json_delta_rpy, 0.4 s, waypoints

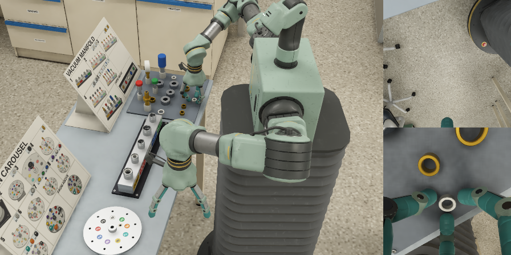R 285 -424 873, 0 0 -100, -99 -16 0, 28, tips 0 -22 147, 19 11 147, -19 11 147. L 326 358 1162, 0 0 -100, 0 -100 0, 142, tips 0 82 147, 71 -41 147, -71 -41 147. Base. Camera 298 1178 2190, 0 -73 -68, -100 -1 1

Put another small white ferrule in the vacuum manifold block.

{"right": {"position": {"x": -0.4, "y": 0.5, "z": -1.4}, "rotation": {"roll": 0.1, "pitch": 0.0, "yaw": 0.0}, "grip": 0.12, "thumb": {"thumb_x": 0.0, "thumb_y": 4.5, "thumb_z": 0.0}, "index": {"index_x": -4.0, "index_y": -2.0, "index_z": 0.0}, "middle": {"middle_x": 4.0, "middle_y": -2.0, "middle_z": 0.0}}, "left": {"position": {"x": 0.2, "y": 0.1, "z": -0.1}}, "base": {"forward": 0.1, "left": 0.1, "turn_left": 0.0}}
